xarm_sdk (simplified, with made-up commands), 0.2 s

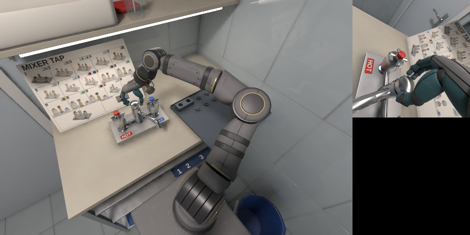R 480 -4 139, 0 -1 -100, 63 78 -1, 42, tips 13 12 105, 21 66 105, 5 67 105. Base. Head -34 50. Camera 3 114 593, 53 -36 -76, -56 -83 0
arm.set_servo_cartesian([479.6, -4.3, 138.7, -179.5, 0.1, 140.9])
arm.set_gripper_position(447)
arm.move_thumb(12.9, 11.6, 104.6)
arm.move_index(20.5, 66.3, 105.0)
arm.move_middle(5.0, 66.9, 104.9)
base.move(0.0, 0.0, 0.0)
head.move(-34.4, 49.9)

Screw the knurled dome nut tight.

arm.set_servo_cartesian([479.4, -4.2, 136.5, -180.1, -0.3, 171.9])
arm.set_gripper_position(451)
arm.move_thumb(12.8, 11.8, 104.6)
arm.move_index(20.5, 65.8, 104.9)
arm.move_middle(5.0, 66.6, 104.8)
base.move(0.0, 0.1, 0.0)
head.move(-34.5, 50.0)
